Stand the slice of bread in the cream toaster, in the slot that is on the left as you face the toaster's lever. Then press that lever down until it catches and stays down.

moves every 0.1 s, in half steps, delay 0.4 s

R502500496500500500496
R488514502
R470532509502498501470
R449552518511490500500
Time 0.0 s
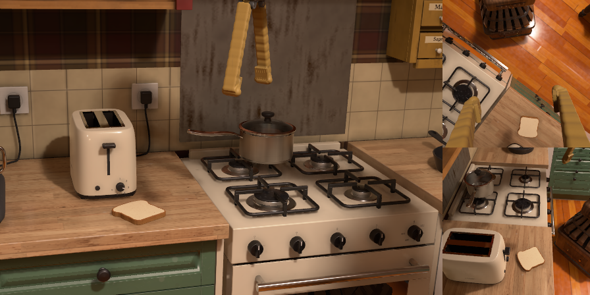C517 R519582635500600500453500412140

R433568527520478499460
R423578531526470500460
R421578535533464503460
R421578535538460502460
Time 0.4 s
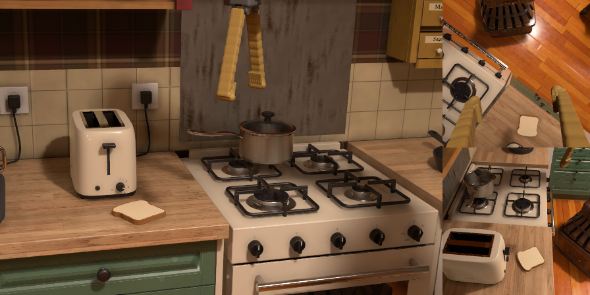C517 R514587638500600501454501411134

R420578532538458502460
R420576532535458504460
R419576534537458504460
R419578534537458504460
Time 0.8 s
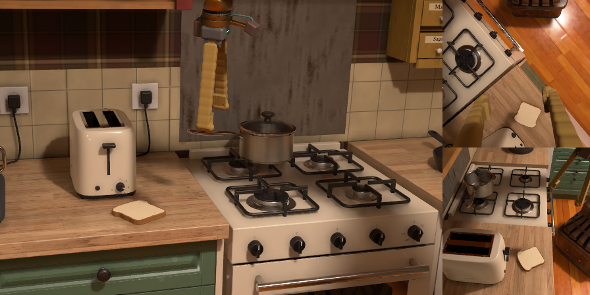C517 R497604645498598522477521405099

R422580533538458502463
R425580530535460504500
R431580526533464505500
R434582523527470502500
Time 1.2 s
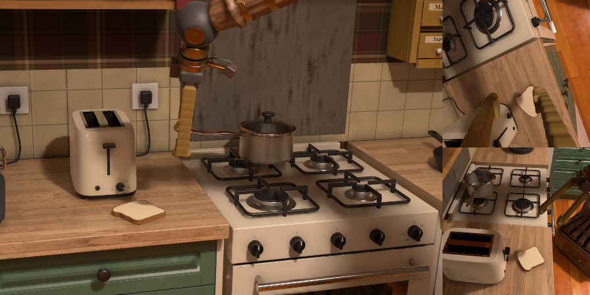C517 R479621653488588545506546411063

R437590522519478501500
R449588520512486503500
R464570514
R480544507
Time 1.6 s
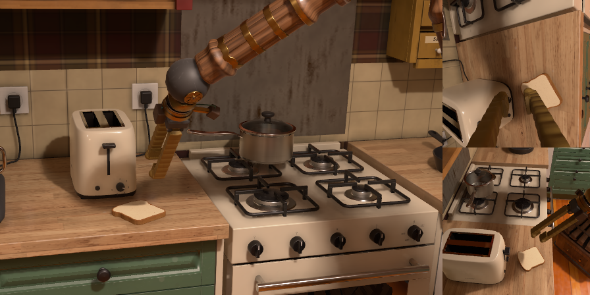C517 R463639660472575560528566430030

R490520503
hold
hold
hold
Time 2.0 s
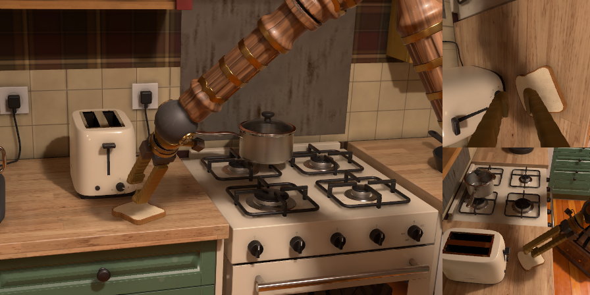C517 R452656664467571562534571438030

hold
R503500497
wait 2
R502500496
hold
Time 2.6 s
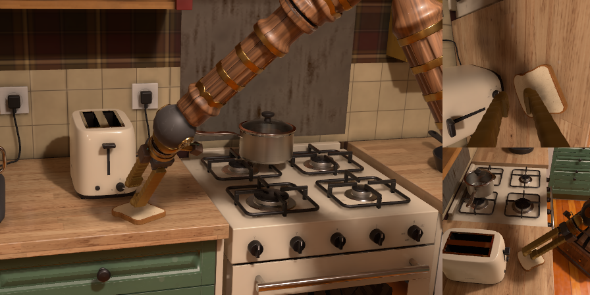C517 R452658665467571562533571438030

hold
R498508504
R496516509
R494520509
R497518503
R500516500
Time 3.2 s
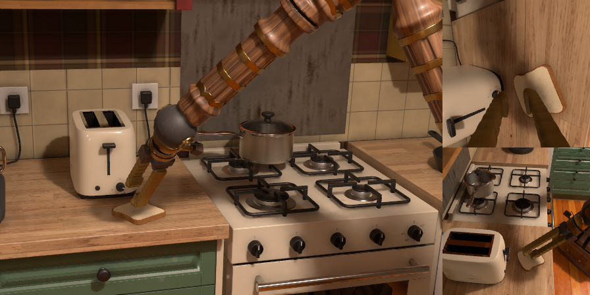C517 R452658665467571562533571438030

R502512496
R507506483500506500500
R513502469500514500500
R516502461500524500500
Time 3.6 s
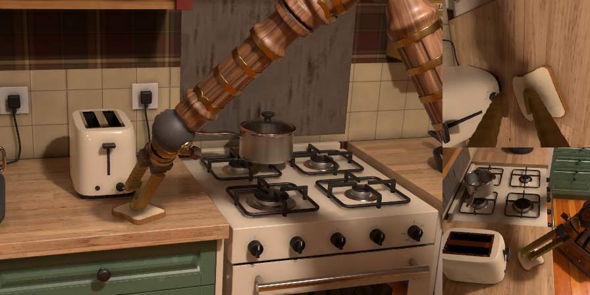C517 R451661667467571562534571438030

R519502458500534500500
R521502454500540500500
R523502455501540498500
R523502455501538498500
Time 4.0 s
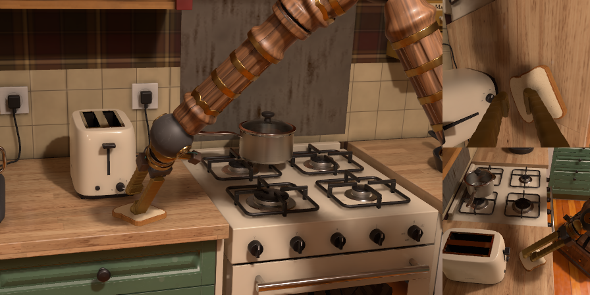C517 R452663663470571564530571436030

R523502455500538500500
R519502458500530500500
R516500461499518497500
R509484471
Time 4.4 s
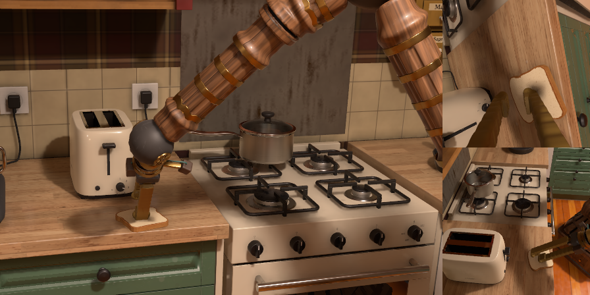C517 R456663655488571570512571430030

R507472477502500501503
R511478463509486504500
R516490446517474505506
R517494438524464505500
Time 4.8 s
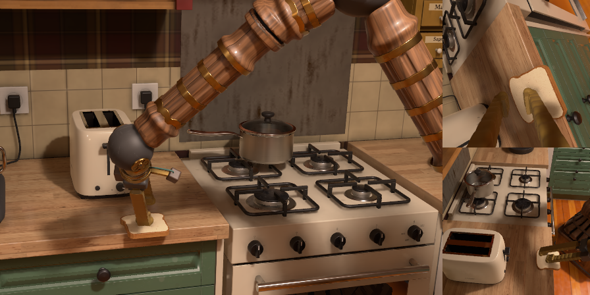C517 R460662646503571571497571429030

R517496438527458507510
R515506441527456509500
R515520448525458508500
R512536464525460508500
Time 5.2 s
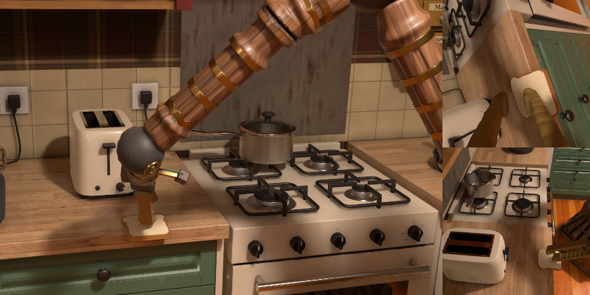C517 R463658638494566575502575434030

R508546481523460507500
R499550502517468505500
R490548520512480503500
R485532531506490502500
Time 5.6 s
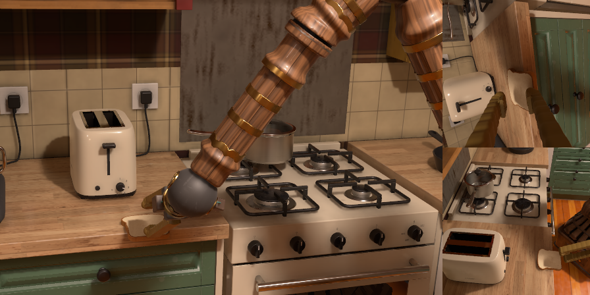C517 R466659626465548580515588454040

R483512532
R489502521
hold
hold
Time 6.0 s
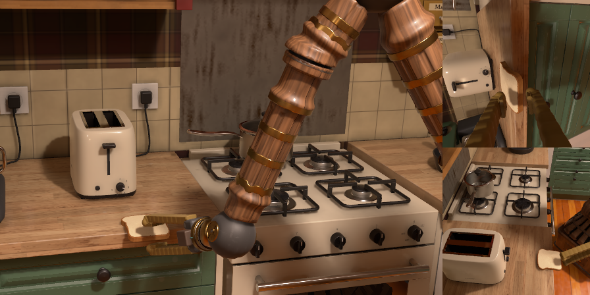C517 R466670626445535576521594471040

hold
R501500498502500501469
hold
hold
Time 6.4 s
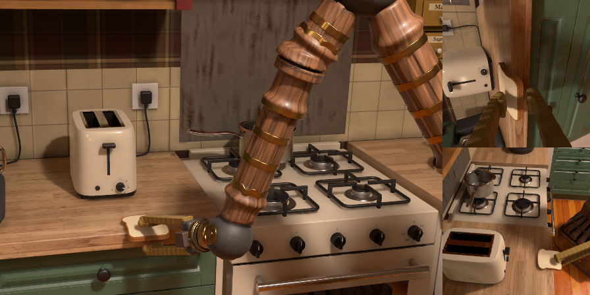C517 R463671631443535575520594472040

hold
hold
hold
hold
hold
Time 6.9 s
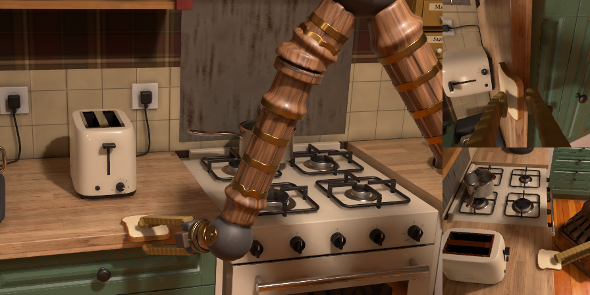C517 R463671631443534575520594473032

R501490498
R499470497
R497444501497502501500
R495422507495508502500
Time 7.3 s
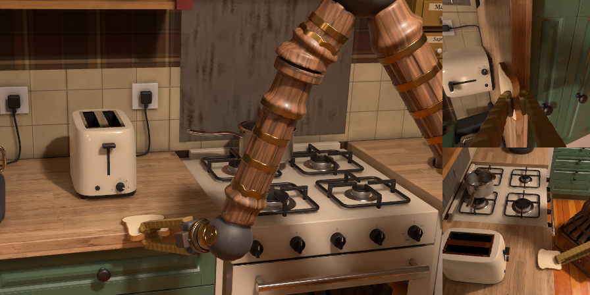C517 R463671631443534575520594473009

R491406511489516506500
R484400517479526513500
R481400525471534518500
R477408530470538520500
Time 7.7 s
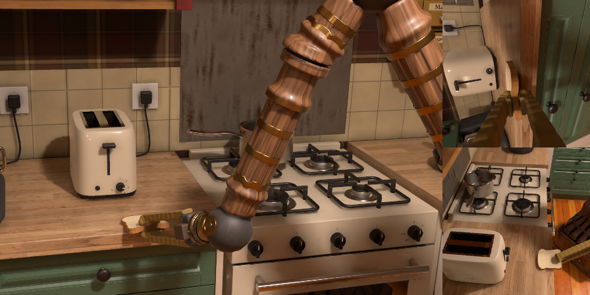C517 R463665631444534575520594472009

R475418531469540522500
R471424534469540522500
R468426537469538522500
R466428540469540522500
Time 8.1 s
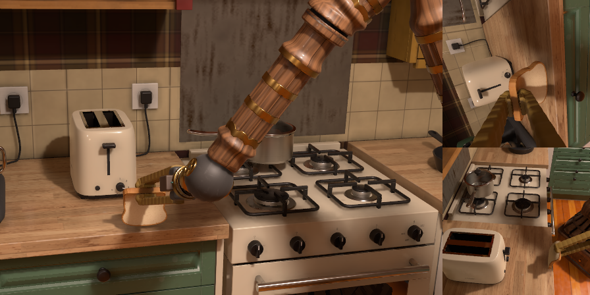C517 R460643636455542579505589455009

R466428540468540519500
R466430542468540519500
R466430542469540522500
R464434546471538523500
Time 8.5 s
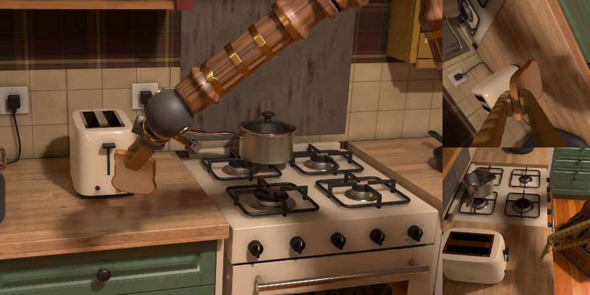C517 R453625644471555578475574438009

R462440551471538523500
R461446558470540520500
R461454564470540520500
R459464570471538523500
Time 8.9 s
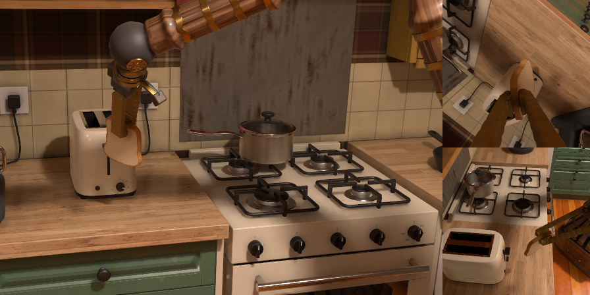C517 R445609654485571568444551434009

R458474578472538521500
R456484588473536519500
R454496598478530517500
R454504602487520512500
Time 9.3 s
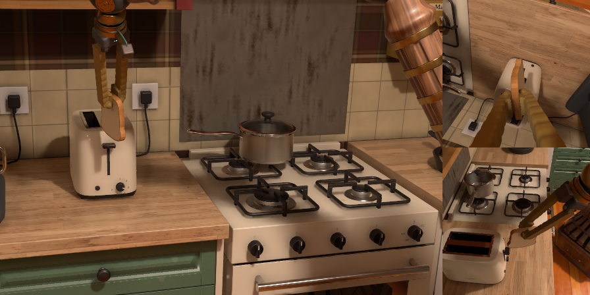C517 R436597667492585552420525446009

R457512599495510507500
R462514593
R466512577
R475508557
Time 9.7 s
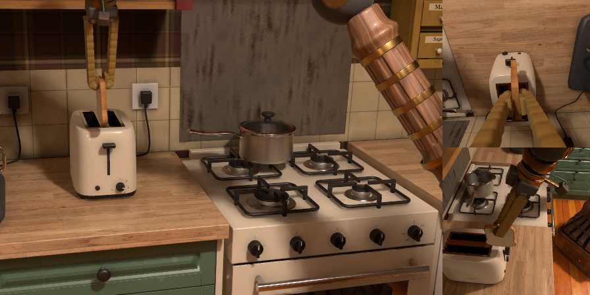C517 R426592687491593535406503467009

R484504534
R494502515
hold
hold
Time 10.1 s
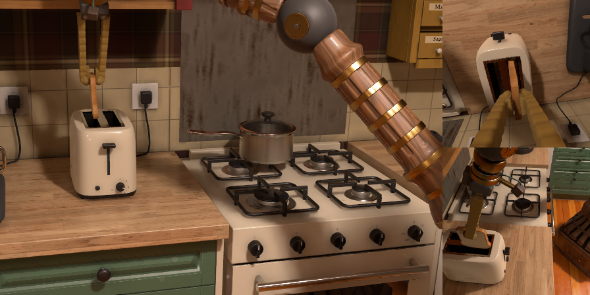C517 R417595707490594532404500471009

hold
hold
hold
hold
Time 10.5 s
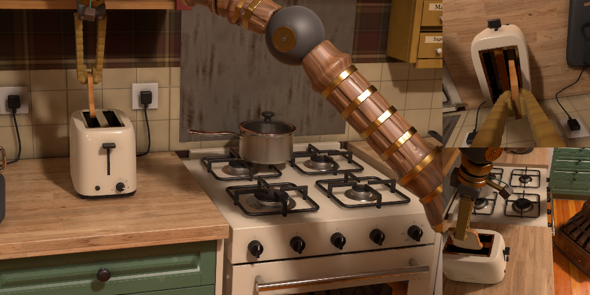C517 R415595712490594533404500471009

hold
hold
hold
hold
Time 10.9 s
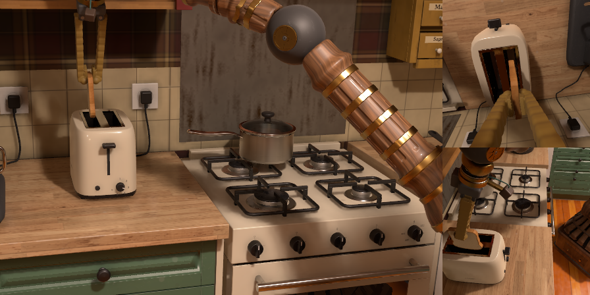C517 R415595712490594533404500471009

hold
R503510497
R507520499
R507530499
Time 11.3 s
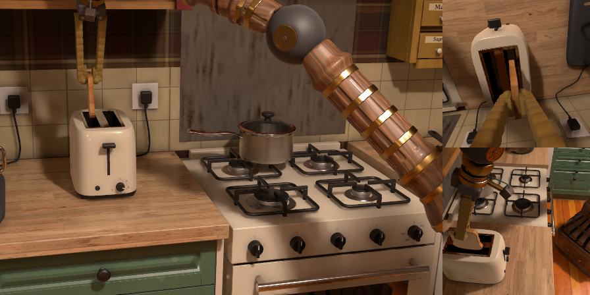C517 R415595712490594533404500471009

R503538497
R502544496
R502544496
R503544497
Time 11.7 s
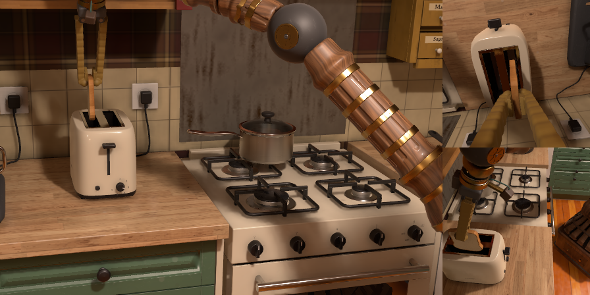C517 R415597712490594533404500471009

R502542496
R502536496
R502532496498500499521
R502522496
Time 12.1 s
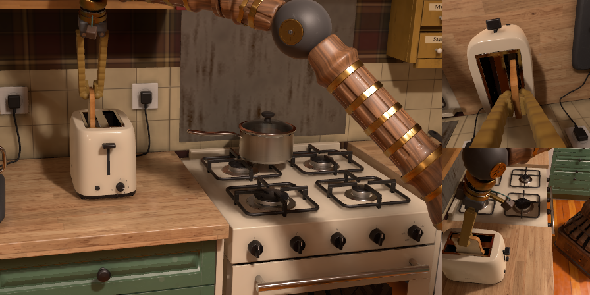C517 R415607712490594533404500471009

R501516498
hold
hold
hold
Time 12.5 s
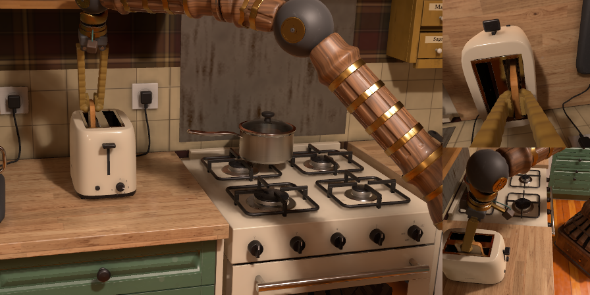C517 R416615712490594533404500471009

hold
hold
R502500496
hold
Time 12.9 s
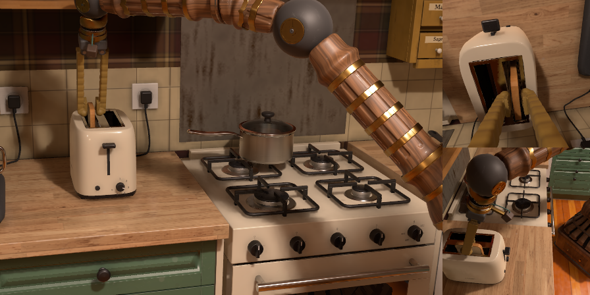C517 R415617712490594532404500471025

hold
R506482485
R512466470
R523462449
R533470429496500498480
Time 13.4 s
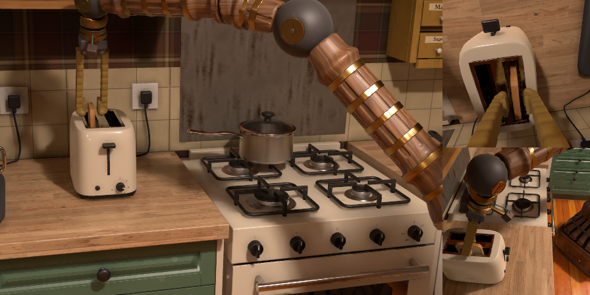C517 R415617712490594532404500471030

R540478417490500498500
R545496415484500496470
R547508416481500494500
R545520417481500494500
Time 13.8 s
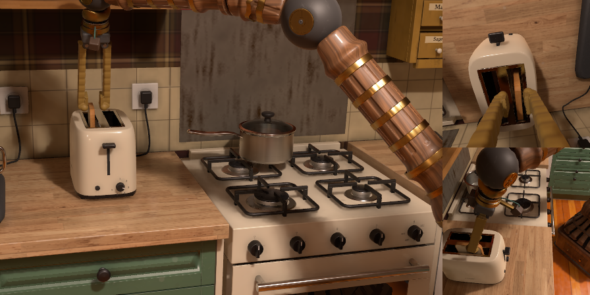C517 R419611704490594532404500471030

R537542431487500495500
R525564450491500496500
R513568473
R506560490
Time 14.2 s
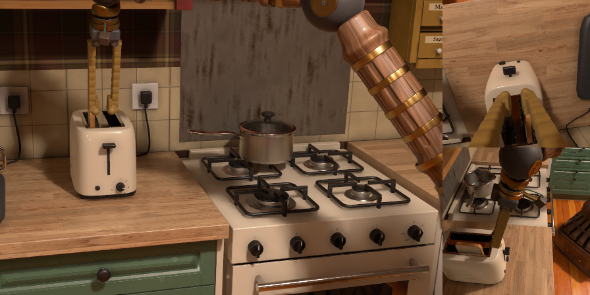C517 R429611687493597522404499471015

R502550496
R501544498
R501544498
R502548496
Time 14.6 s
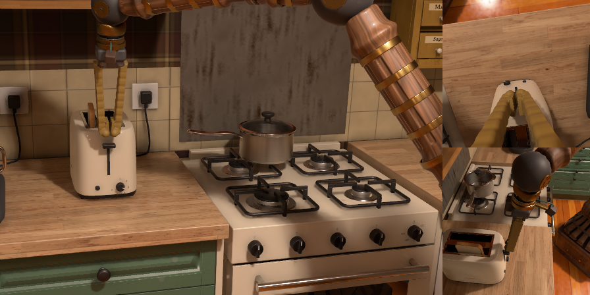C517 R433624678495598517404500471000

R502552496
R502552496
R502554496
R502552496
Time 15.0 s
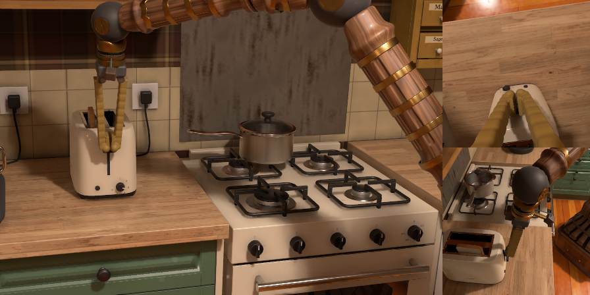C517 R433633678495598517404500471000

R502544496
R502534496
R502520496
R501504498
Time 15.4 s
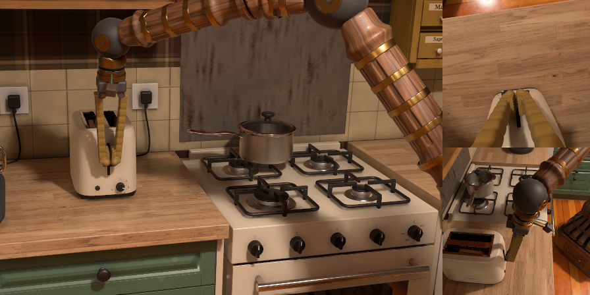C517 R433642678494598517404500471000

hold
hold
R505476489500500500516
R507448477500500500540
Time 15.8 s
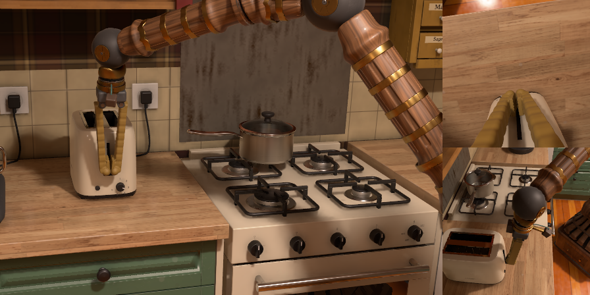C517 R433648678495598517404500471000

R514426456502500501540
R520418435500500500540
R523416423500500500540
R524426421500500500540
R521442433498500499540
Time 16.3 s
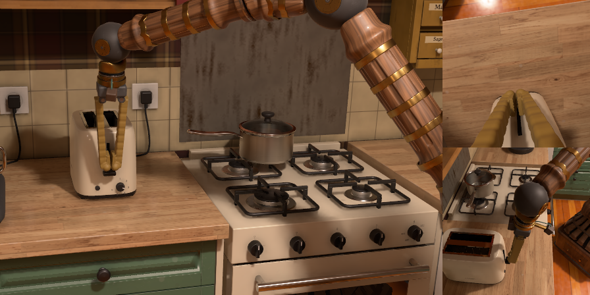C517 R434642675495599516404500471000

R516460450499500497533
R509478473
hold
hold
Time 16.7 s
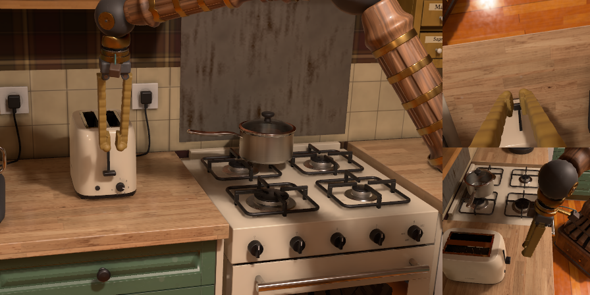C517 R439625660494598517404499471016

hold
hold
hold
hold
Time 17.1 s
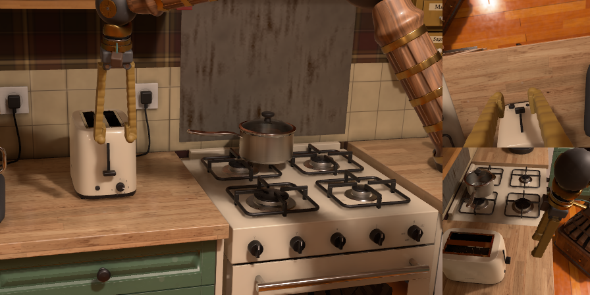C517 R441619654495598517404500471049

hold
hold
hold
hold
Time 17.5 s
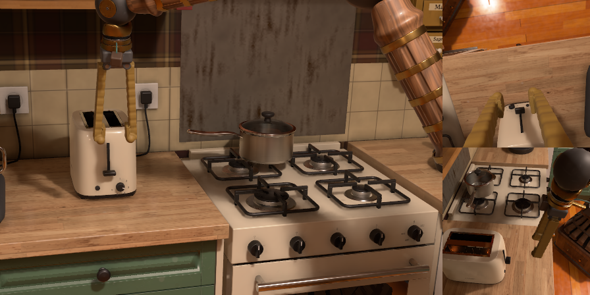C517 R441619654495598517404500471049

hold
hold
hold
hold
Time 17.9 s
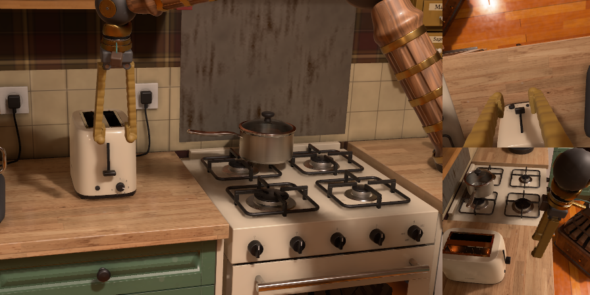C517 R441619654495598517404500471049

done
